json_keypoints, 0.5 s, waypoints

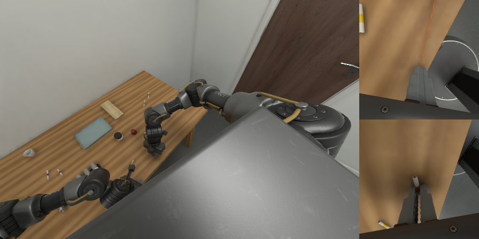R 365 -31 19, -15 25 -96, -85 -53 0, 6. L 282 104 15, 15 -25 -96, -85 -52 0, 0. Base. Camera 108 -39 738, 45 -30 -84, -56 -83 0
{"right": {"points": [383.9, -60.8, 133.5, 376.4, -24.4, 18.6, 354.3, -38.2, 18.6]}, "left": {"points": [263.9, 133.8, 130.3, 273.5, 98.7, 15.5, 290.5, 109.1, 15.5]}, "base": [0.0, 0.0, 0.000]}

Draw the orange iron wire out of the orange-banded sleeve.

{"right": {"points": [383.8, -60.9, 133.5, 373.9, -26.2, 18.7, 357.0, -36.8, 18.7]}, "left": {"points": [249.5, 158.0, 151.7, 259.0, 122.8, 36.9, 276.1, 133.2, 36.9]}}
